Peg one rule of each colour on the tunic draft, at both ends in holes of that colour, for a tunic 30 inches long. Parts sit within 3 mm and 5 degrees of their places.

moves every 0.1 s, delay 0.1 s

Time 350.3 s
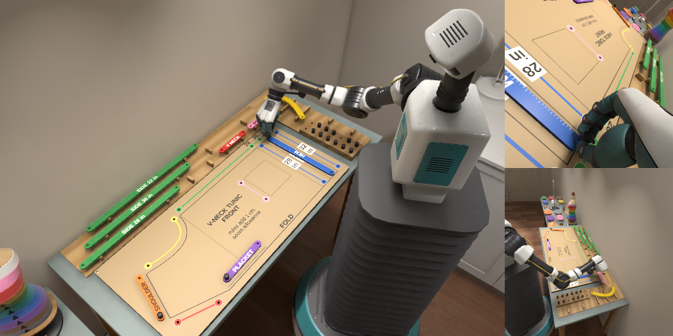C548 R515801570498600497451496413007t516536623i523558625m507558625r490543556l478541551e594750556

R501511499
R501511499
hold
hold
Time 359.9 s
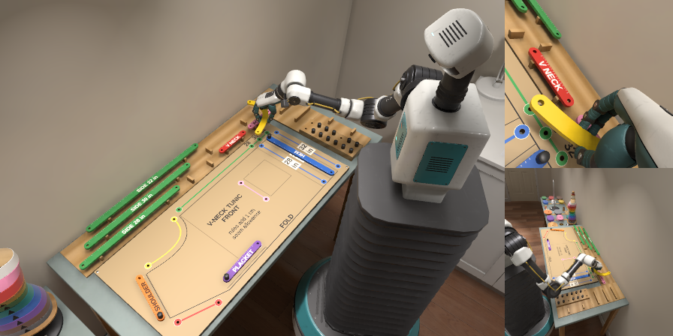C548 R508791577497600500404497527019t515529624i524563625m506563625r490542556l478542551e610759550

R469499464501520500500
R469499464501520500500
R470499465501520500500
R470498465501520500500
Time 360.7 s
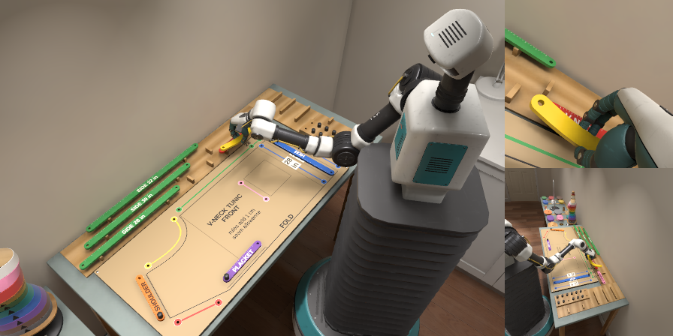C548 R484791550497600502432497573019t515529624i524563625m506563625r490542556l478542551e578762508

R491498488500506500500
hold
R500499498
hold
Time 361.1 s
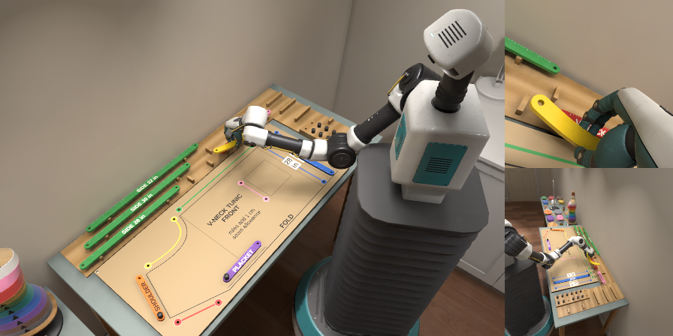C548 R480791546498600502437497578019t515529624i524563625m506563625r490542556l478542551e572759503

hold
hold
B502505501
B505514504
B509524507
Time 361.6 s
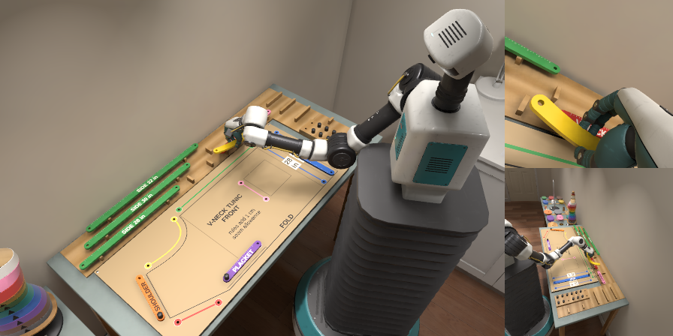C548 R480791545498600502437497578019t515529624i524563625m506563625r490542556l478542551e572759503

R499497494501501500500 B513534510
B516543512
R499499498 B518550514
B521556516
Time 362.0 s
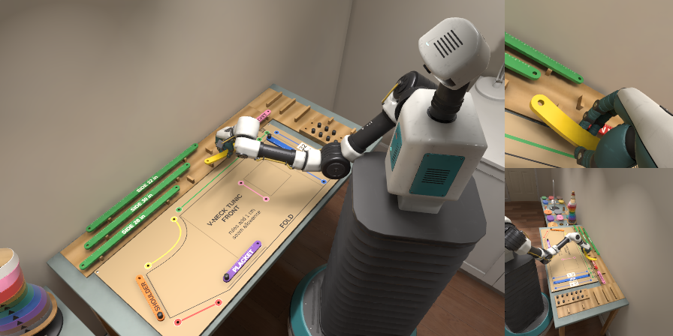C548 R471790529497600503436496576019t515529624i524563625m506563625r490542556l478542551e564759488

B522561518
B523564519
B524565519
B524564519
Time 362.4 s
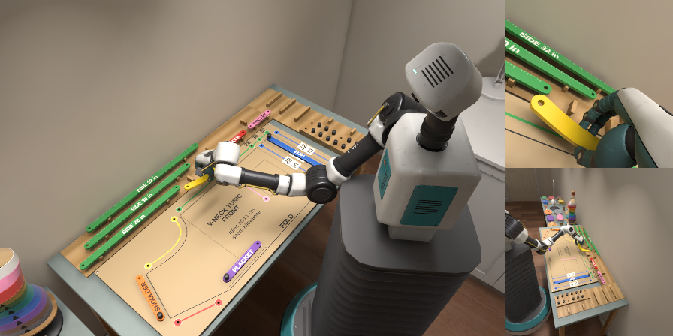C548 R454791498497600502432496573019t515529624i524563625m506563625r490542556l478542551e549759462

B523562518
B521558517
B519554516
B517547514
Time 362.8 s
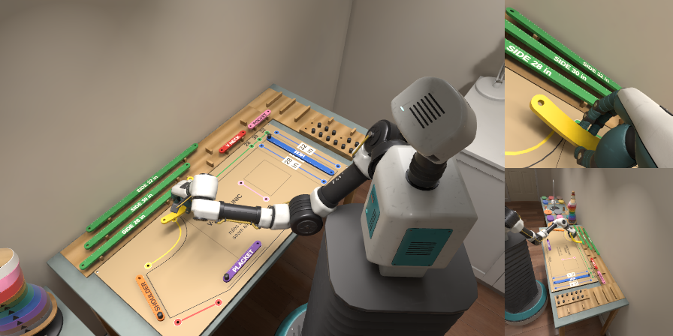C548 R438791464497600503428496569019t515529624i524563625m506563625r490542556l478542551e536759434

B515540511
B511530509
B508521506
B504510503
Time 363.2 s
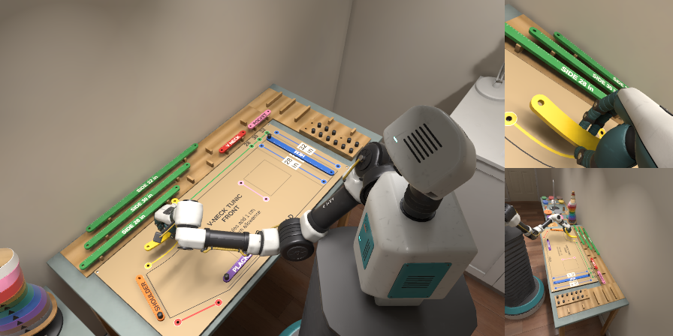C548 R429791441497600503426496567019t515529624i524563625m506563625r490542556l478542551e528759415

hold
hold
hold
hold
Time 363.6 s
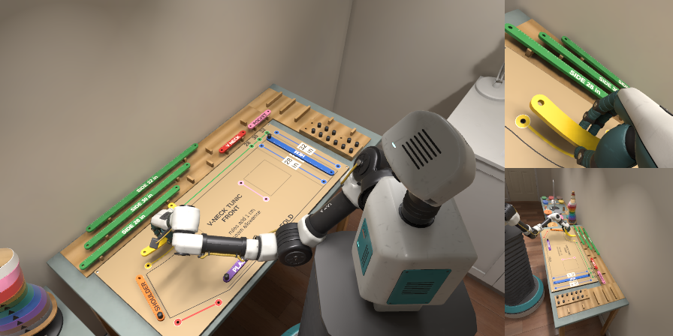C548 R428791439497600502425496566019t515529624i524563625m506563625r490542556l478542551e527759413

hold
hold
Ri498491497r500501500
hold
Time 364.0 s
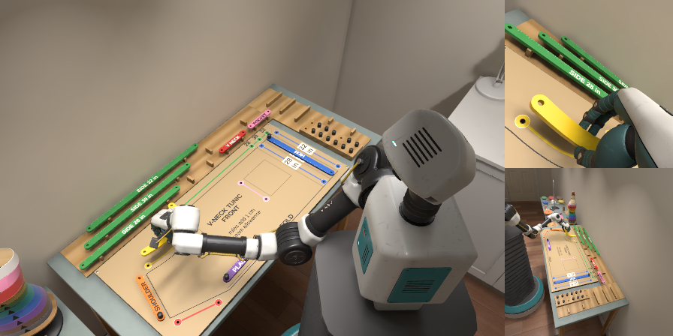C548 R428791438497600502425496566019t515529624i524563625m506563625r490542556l478542551e526759412

hold
hold
R501500499
R500508497
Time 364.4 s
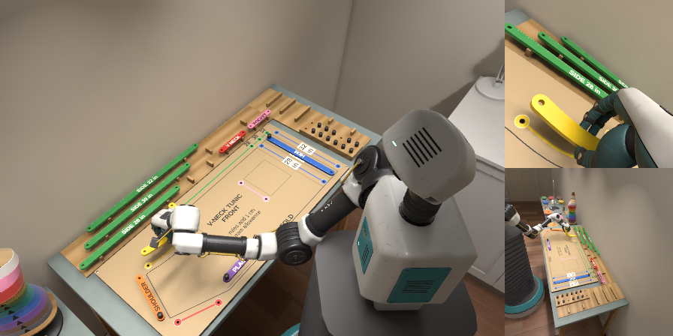C548 R428791439497600502425496566019t515529624i523563625m506563625r490543556l478542551e526759413

R500518496
R500522496
R500520497
R500511498
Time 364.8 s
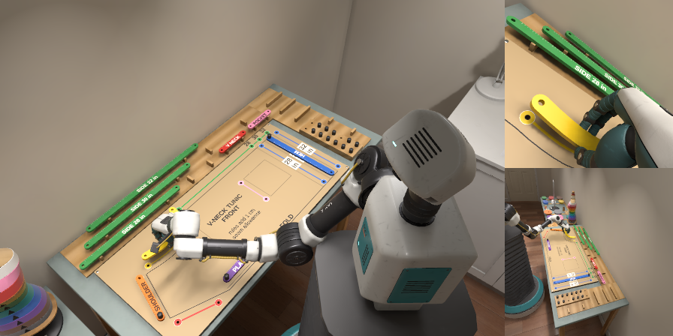C548 R428797438497600502425496566019t515529624i523563625m506563625r490543556l478542551e527759412

hold
R501498499
hold
hold
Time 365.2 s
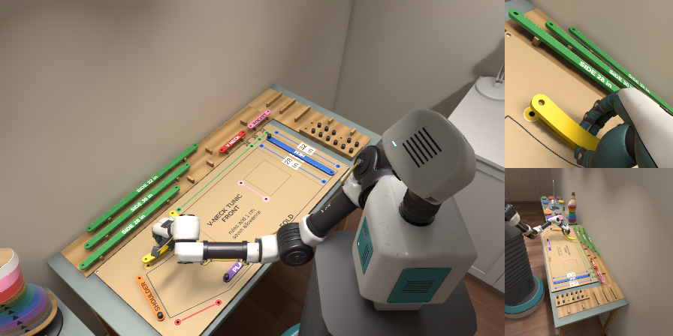C548 R428800437497600502425496566019t515529624i523563625m506563625r490543556l478542551e527760412

R501505499
R501513498
R501516499
R501512499
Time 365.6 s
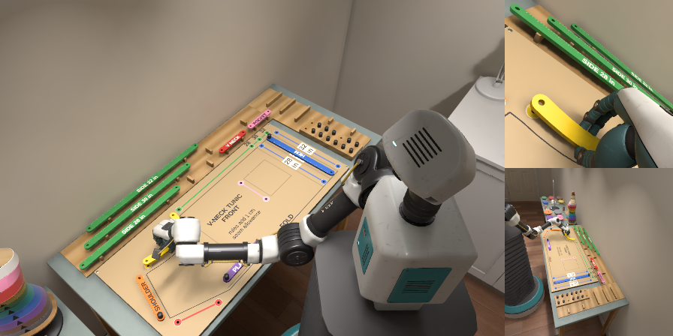C548 R428804437497600502425496566019t515529624i523563625m506563625r490543556l478542551e528760412

R501506499
hold
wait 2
Rt501507499i500496499m500497499
Rt501500500i500499500m500499500
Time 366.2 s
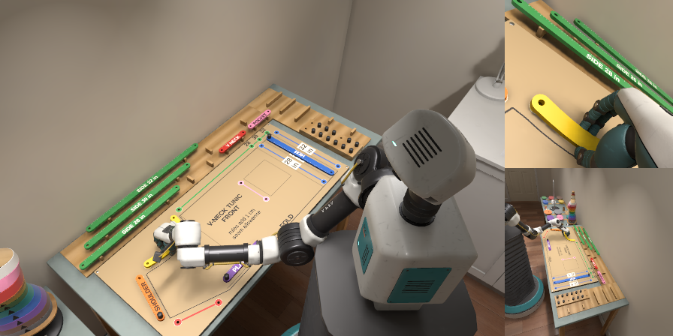C548 R428807437497600502425496566019t515529624i523563625m506563625r490543556l478542551e528760413

Rt500498500i500502500m500502500
Rt500496500i500504500m500504500
Rt500496500i500505500m500505500
Rt500497500m500505500
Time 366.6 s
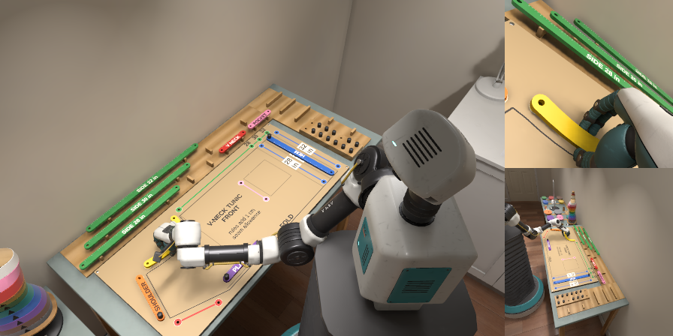C548 R428807437497600502425496566024t515526625i523565625m506565625r490543556l478542551e528760413

Rt500499500i500503500r500500503l500499501
Rr500499504l501498505
R501493499r500496505l500498504
R501482499r500498506l501498506
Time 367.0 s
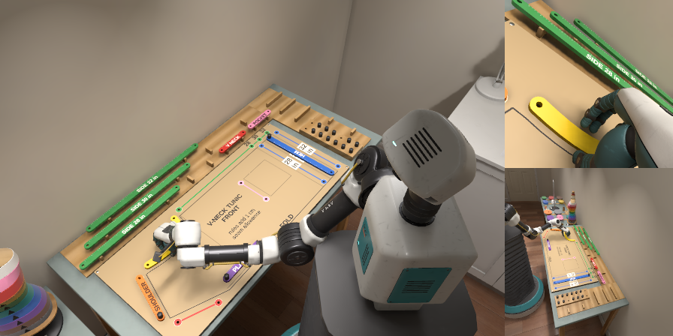C548 R428807437497600502425496566031t515523625i523569625m506570625r490543558l478541552e528760413

R502471500r500500504
R504464501r500501503l501500504
R512467504500503499500r500500502l500500502
R524474510500507499500
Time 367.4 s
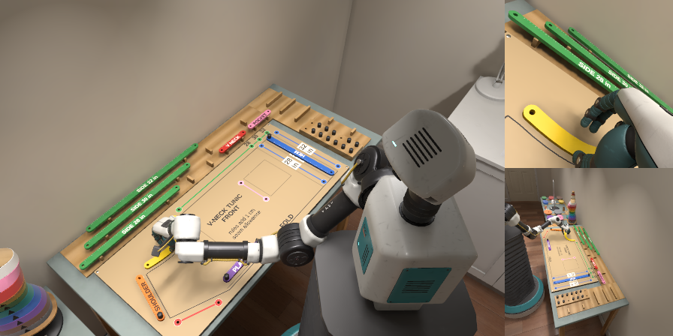C548 R428798437497600502425496566031t515523625i523569625m506570625r490541564l479539558e528760412

R530485513500509500500r500499501
R527492512500509500500
R518497507500506500500
R509498503
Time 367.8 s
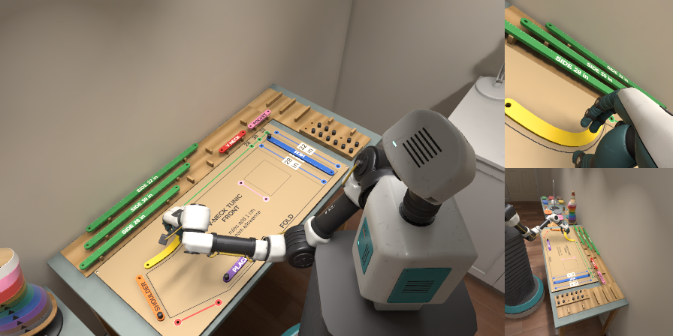C548 R438791442497600502433496574031t515523625i523569625m506570625r490540566l479539559e533763413

hold
hold
hold
B499499499
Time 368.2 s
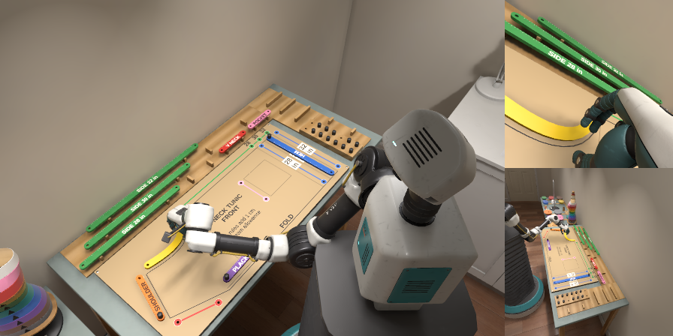C548 R440791443498600502434497575031t515523625i523569625m506570625r490540566l479539559e534764413

B498496495
B495491488
B492485481
B488480476
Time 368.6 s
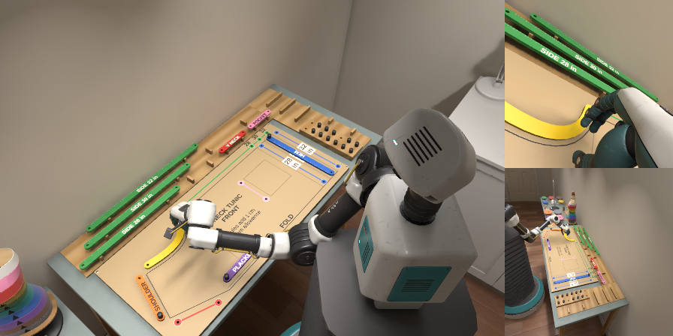C548 R442791448498600503436497577031t515523625i523569625m506570625r490540566l479539559e536764415

B486476470
B483473465
B481469460
B479466456
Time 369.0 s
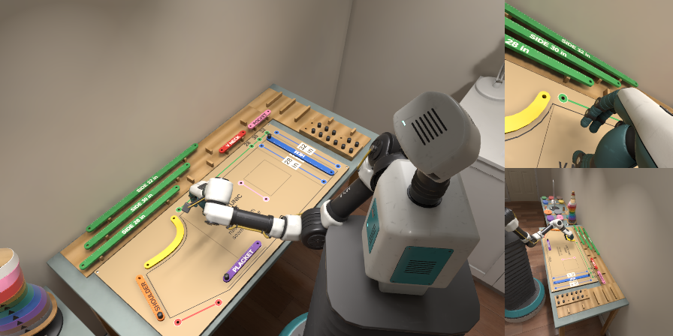C548 R456791471498600503443497582031t515523625i523569625m506570625r490540566l479539559e545764429

B477463453
B475461450
B475459448
B474458445
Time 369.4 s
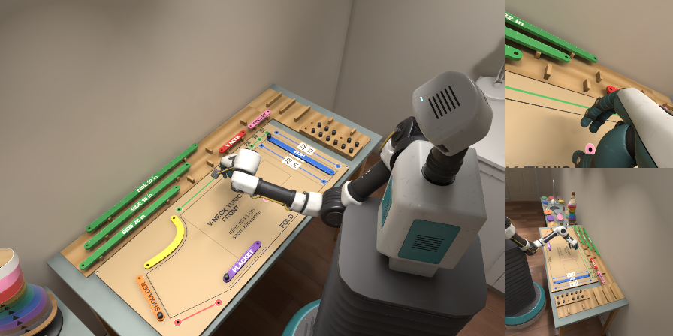C548 R481791503498600503456497590031t515523625i523569625m506570625r490540566l479539559e562764448

B473457445
B473457445
B474458446
B475460447
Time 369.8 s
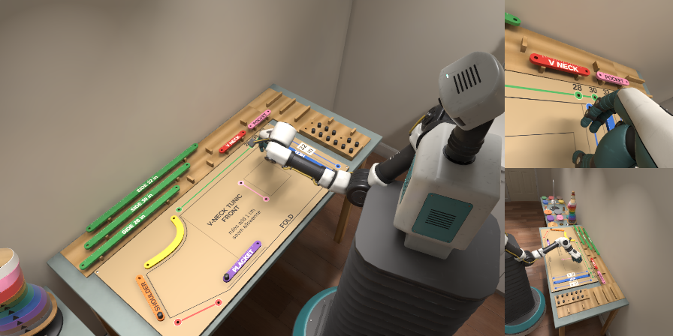C548 R515791535499600503471497596031t515523625i523569625m506570625r490540566l479539559e586764467

B475461449
B477463453
B478465456
B481469460
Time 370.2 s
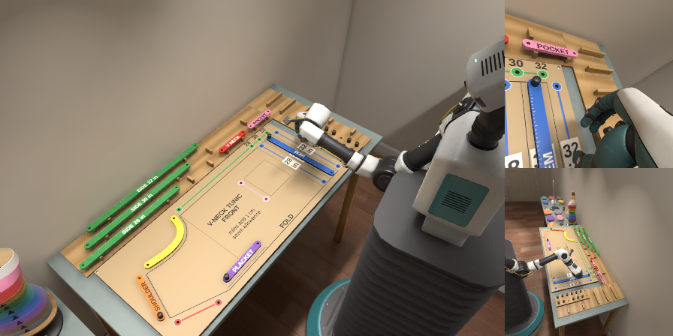C548 R549791558499600503485497599031t515523625i523569625m506570625r490540566l479539559e610764481

B483472464
B486477470
B489481476
B492486482
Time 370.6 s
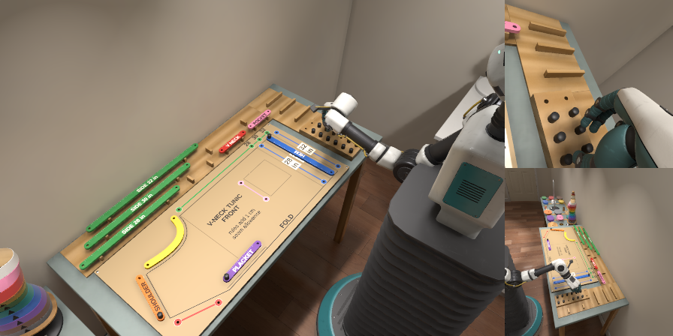C548 R575791571499600503495497600031t515523625i523569625m506570625r490540566l479539559e628764489

B495490488
B497495494
hold
hold
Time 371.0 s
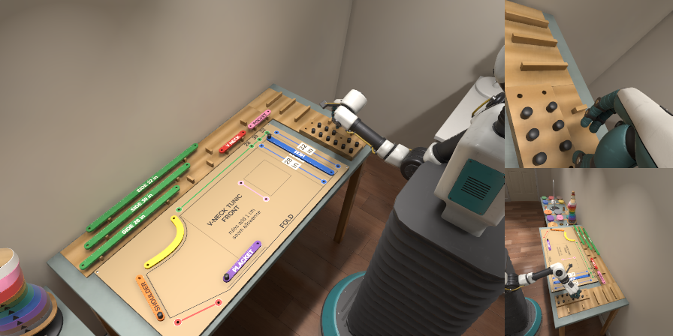C548 R582791575499600503498497600031t515523625i523569625m506570625r490540566l479539559e635764491

R499509499t500503500i501498500m500498500
R499520500i500499500m500499500
R500526500500501500500t501508498i500497499m500497499r500500499l500500499
R500523500t500502500i500499500m500499500r499500500l501500500
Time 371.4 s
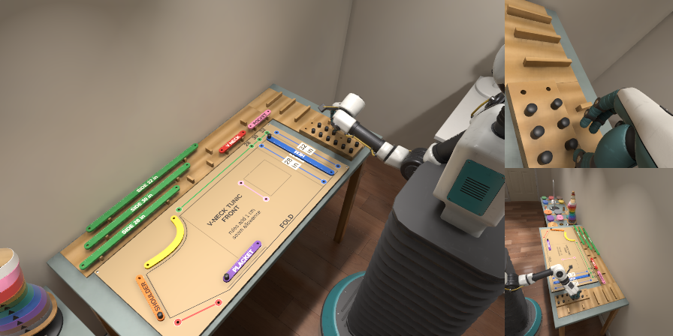C548 R582796575500600503498497600028t515526625i524568625m506569625r490540566l479539559e636764491

R500519499t500506498i500497499m500497499r500500499l500500499
R499515498t500499500i500501500m500500501r500500501l500500501
R499508498t500505499i500498500m500497499r500500499l500500499
R500502498t500498501i500501501m500501500r500500501l500500501
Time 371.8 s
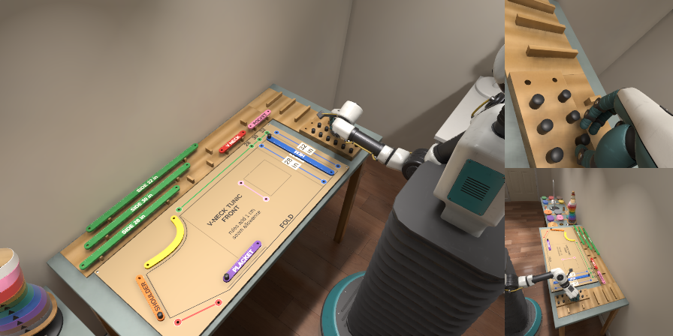C548 R582804575500600503499497600021t515530623i523566625m506567625r490540565l478539559e637765491

Rt500504499i500498500m500498499r500501499l501501499
Rt500497501i500499500m500499501r500500501l500500501
Rt500502500m500499500l501500500
Rt500506499i500497499m500497499r500500498l500500498
Rt500501500i500499500m500499500r500501500l501500500
R501498500t500496501i500500501m500500501r500500501l500500501
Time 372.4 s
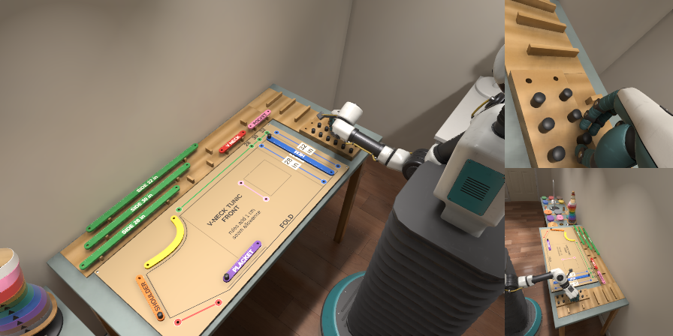C548 R582804575500600503499497600017t515532623i524564625m506564624r490540565l479539559e637765490

hold
hold
hold
Rt500505500i500494500m500495500
hold
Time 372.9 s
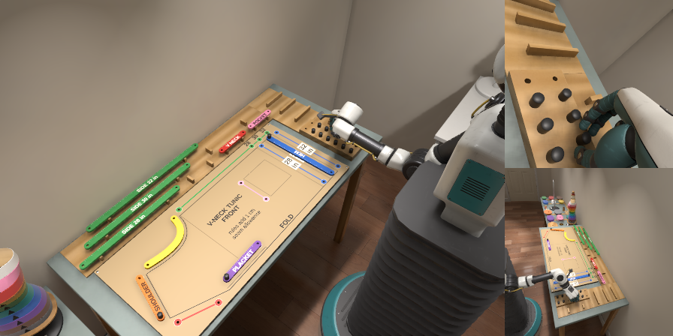C548 R582804575500600503499497600021t515529624i524565626m506565625r490540566l479539560e637765491

Rt500505500i500493500m500495500
Rt500504500m500496500
Rt500503499i500497499m500498499r500500499l500500499
Rt500508497i499496498m500497498r500500497l500500498
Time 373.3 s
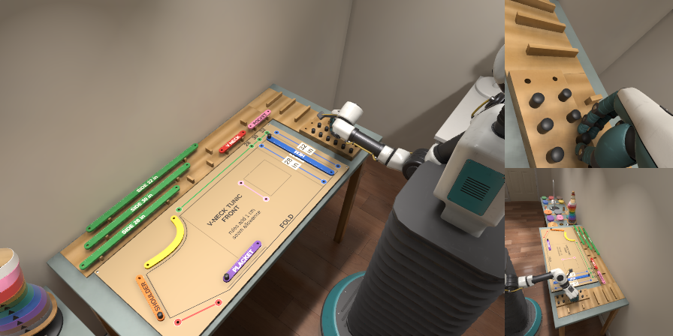C548 R582804575500600503499497600011t515533625i524558626m506559626r490540566l479539560e637765491

Rt501509497i499496498m500497498l501500497
Rt501510497i499495498m500496498r500500497
Rm500495498r500500497l501501497
Rr500500497
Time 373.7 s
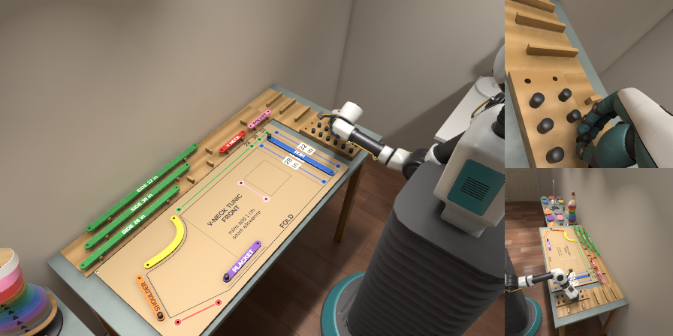C548 R582804575500600503499497600008t515535624i524558625m506559625r490540563l479539557e637765491

R500497498r500500497l500500498
R500488498r500500497l500500498
R500477498
R499468497t501510497i499495498r500501497l500501498
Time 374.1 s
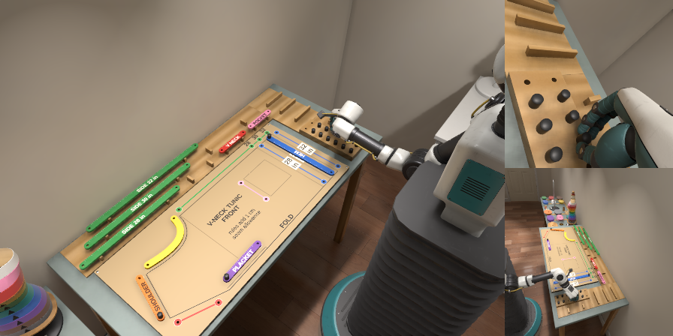C548 R582802575500600503499497600008t515535624i524557625m506558625r490540559l479540554e637765490

R497466495500498500500l500501498
R494474492500492500500
R493485489500486499500t501511497r499501499l500501499
R493495487500482499500
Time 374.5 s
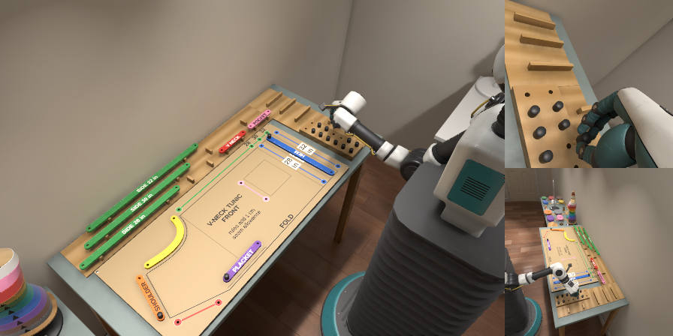C548 R580791573499600503492497600008t515535624i524557625m506558625r491541557l478541552e635764490

R492497487500481500500
R491498487500480501500i499494499r500502499l500501499
R491498486500480500500
R491498486500480500500
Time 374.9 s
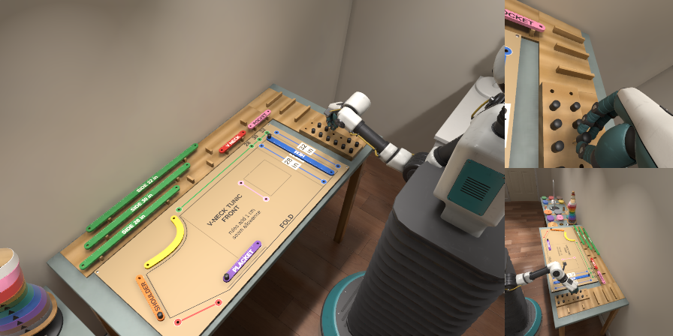C548 R577791568499600503466497594008t515535624i524557626m506559625r490542556l478542551e637765487

R491499486500480500500
R492499487500480501500
R492498487500480501500
R492498487500481500500
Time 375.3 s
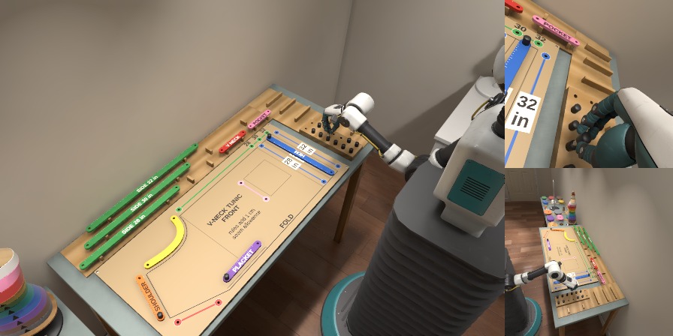C548 R574791563498600503442497581008t515535624i524557626m506559625r490543556l478542551e639766485

R491498486500481500500
R491499487500480500500t502510497
R491498487500480500500
R492498487500480500500
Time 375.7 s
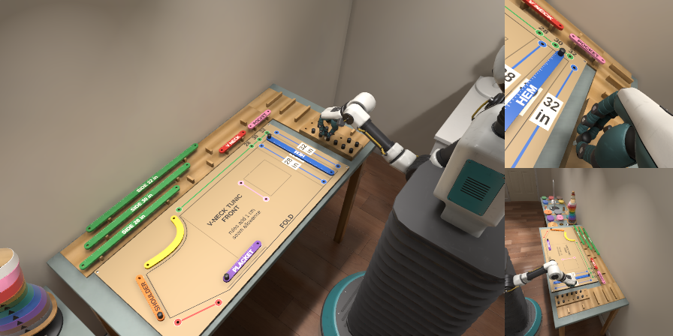C548 R570791558497600502422497563008t515535624i524557626m506559625r490543556l478542551e639767485

R491498486500480500500
R491498487500480500500
R491498487500481501500
R492498488500482501500
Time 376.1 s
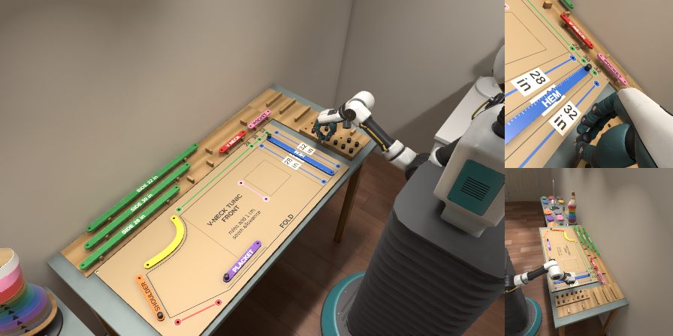C548 R566791554497600502408497539008t516535624i524557626m506559625r490543556l478542551e639767487

R493498488499483500500
R494498491500487500500
R496499493500491500500
hold
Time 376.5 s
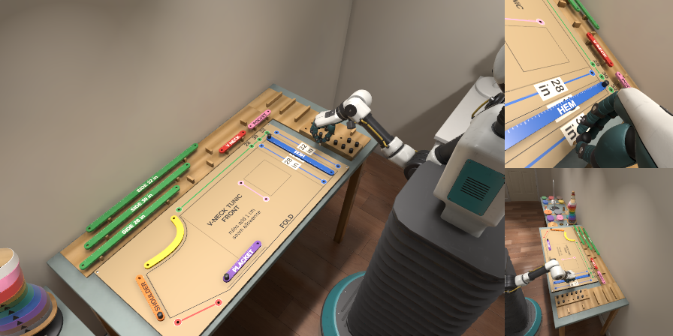C548 R564791550497600501402496519008t516535624i524557626m506559625r490543556l478542551e639766490

hold
R501498499500500500500
hold
hold
B501501501
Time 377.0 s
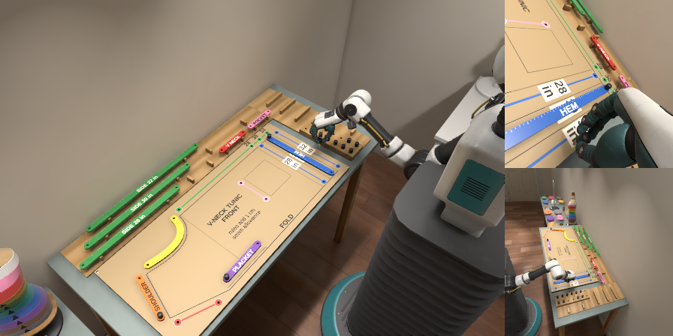C548 R564791549496600501401496517008t516535624i524557626m506559625r490543556l478542551e639766490

B504506504
B508514509
B512522514
B517529519
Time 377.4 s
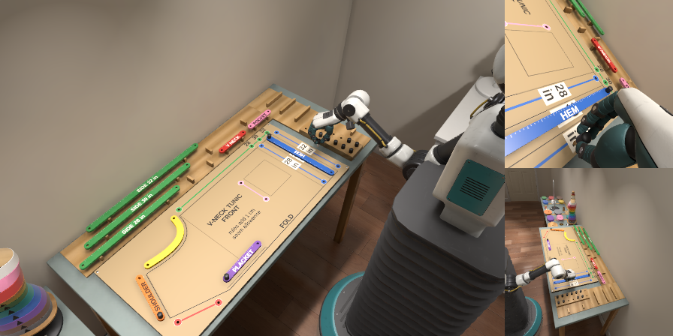C548 R560790548496600500401496515008t516535624i524557626m506559625r490543556l478542551e635766489

B521535524
B524542528
B526547532
B529552535
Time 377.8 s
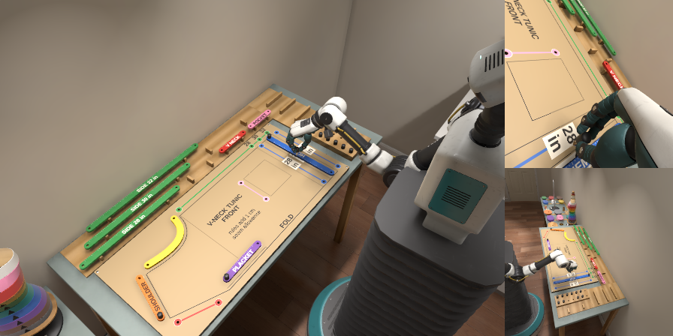C548 R537791535496600500400496509008t516535624i524557626m506559625r490543556l478542551e616766482

B531555538
B533559540
B534561541
B535563542
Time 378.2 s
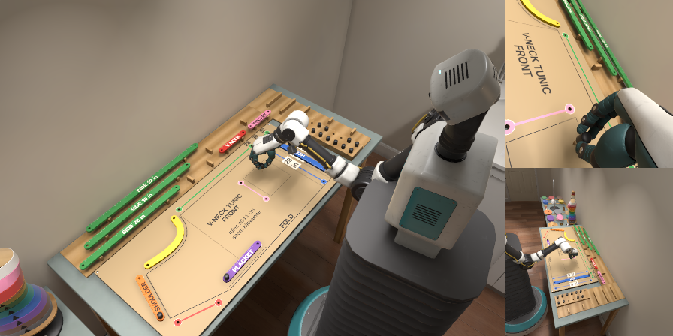C548 R502791513496600500400496498008t516535624i524557626m506559625r490543556l478542551e587766468

Ri498494497m500496499 B535563542
B535564543
B535562542
Rt502507498i499495499m500497499 B533558539
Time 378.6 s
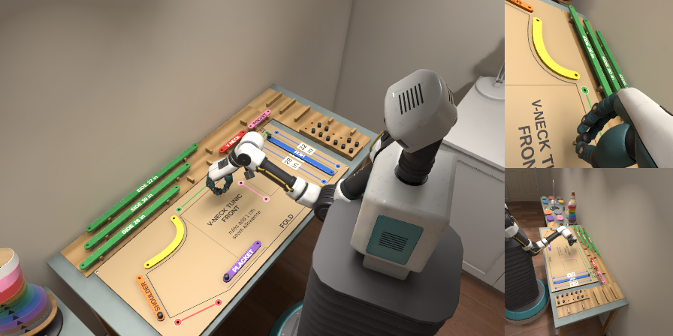C548 R465791482496600499401496485008t516535624i524557625m506559625r490543556l478542551e555766449

B531555537
B529552535
Rt501507498i499494498l501499501 B526547532
B523541527
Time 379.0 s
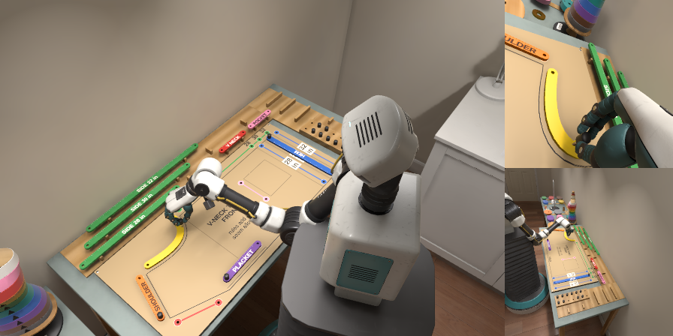C548 R436791451497600499403497474008t516535624i524558626m507559626r490543556l478542551e529766429

B520535524
Rt501507498i499495498m500498499r500500501 B516527519
Ri499496498 B512521515
Rr500499501l500500501 B508514509
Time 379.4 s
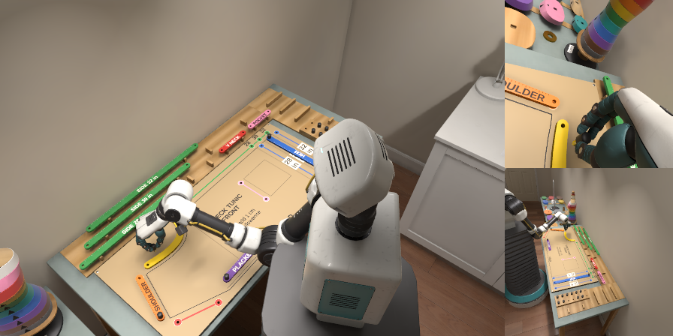C548 R418791429497600499406497467008t516535624i524557626m507559625r490543556l478541551e513766414

Ri499495498
Rm499497499
hold
Rt500507498r500501499l500500499
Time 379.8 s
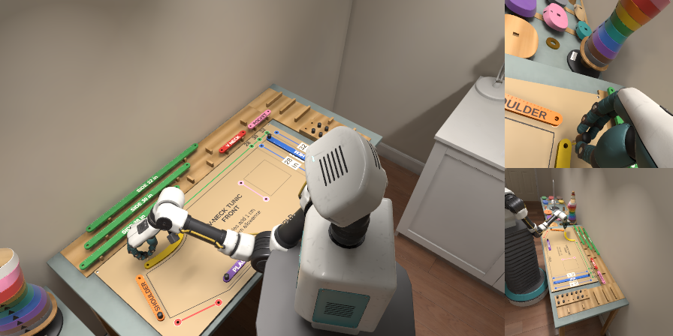C548 R415791424497600499406497466008t516535624i524558625m506559625r490542557l478541552e510766410

R499499498m500497499
hold
hold
hold
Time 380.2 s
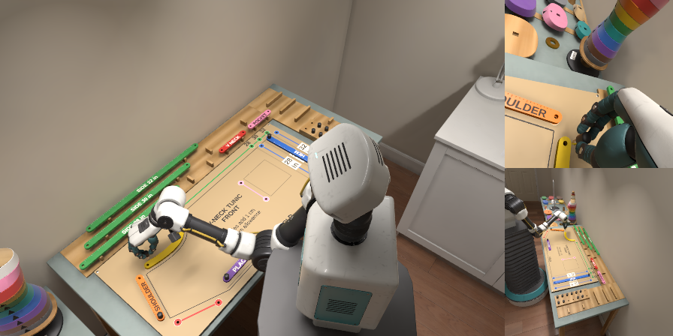C548 R415791425497600499406496466008t516535624i524557625m506558625r490543557l478541551e510766410

hold
R500502499
R498507499
R497509498500499500500
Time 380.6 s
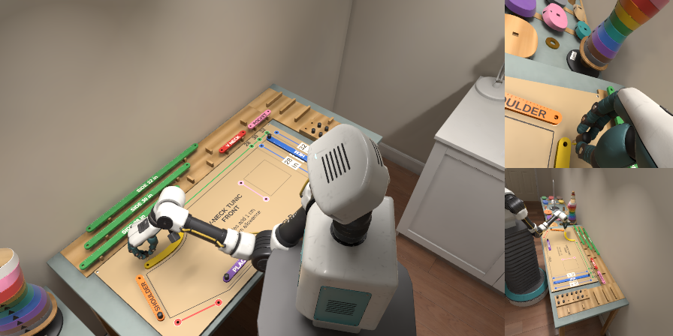C548 R415791425497600499406496466008t516535624i524557625m506559626r490543556l478541551e510766410

R497506499
R498503499
hold
hold
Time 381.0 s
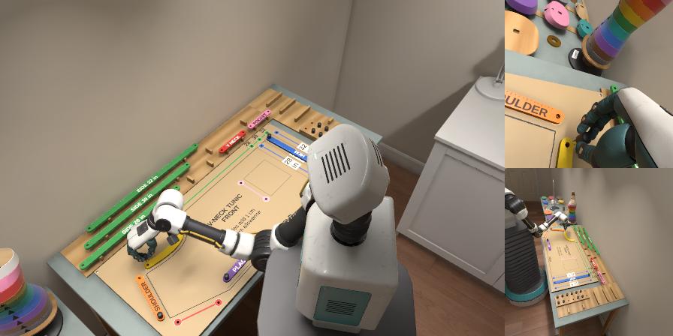C548 R414794424497600499406497465008t516535624i524557625m506559626r490543556l478541551e509765410

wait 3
R501499498
hold
hold
R500498499
hold
hold
R501499499
R501501499
